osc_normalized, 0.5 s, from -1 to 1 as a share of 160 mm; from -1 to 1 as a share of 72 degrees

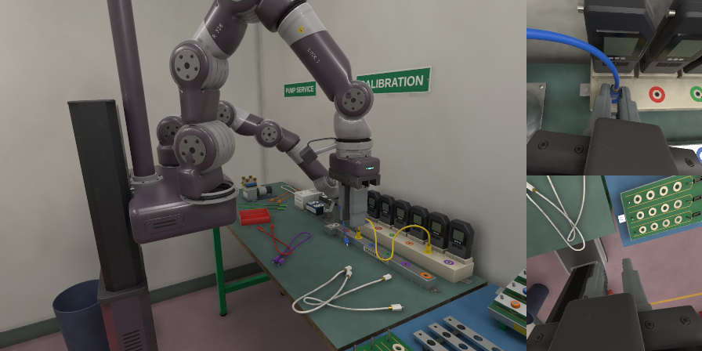R 288 -397 297, 1 -1 -100, -11 -99 1, 23. L 696 8 75, 72 -11 -69, -18 -98 -3, 13. Base. Camera -95 -831 533, 40 88 -25, 90 -42 -5

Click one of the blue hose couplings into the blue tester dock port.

[-0.006, 0.001, 0.002, 0.000, 0.000, 0.000, 0.52, -0.025, 0.010, -0.120, 0.006, 0.030, 0.002, 1.00, 0.000, 0.000, 0.000]
